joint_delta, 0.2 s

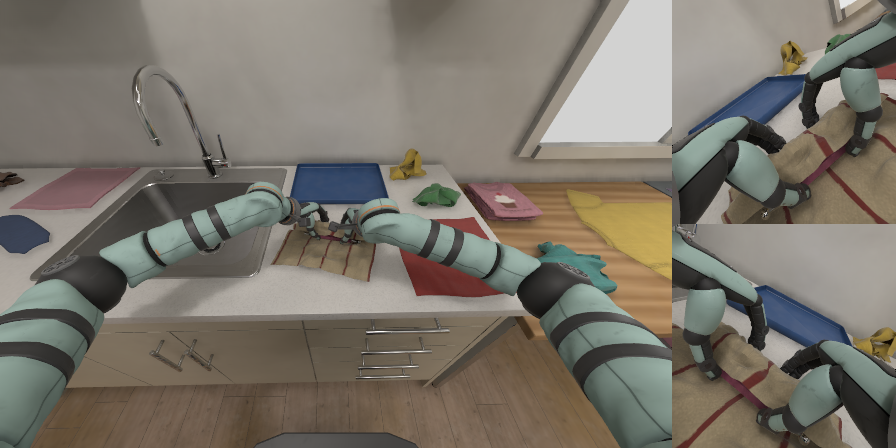R joints 67 37 -56 99 55 -82 107, 584 -20 927, 12 34 -93, 99 -8 10, 41, tips 13 13 104, 18 66 106, 4 66 105. L joints 69 44 -57 90 75 -57 62, 596 41 929, -3 -36 -93, -93 34 -10, 39, tips 13 -14 105, 18 -65 105, 4 -66 105. Torso joints 232. Base. Head 0 35. Camera 155 0 1361, 73 0 -68, 0 -100 0

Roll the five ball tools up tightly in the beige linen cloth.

R494500498514474492516480t500508499i500495499m500497499 L485503507520458511525501t500501500i500501500m500501500 B500500500
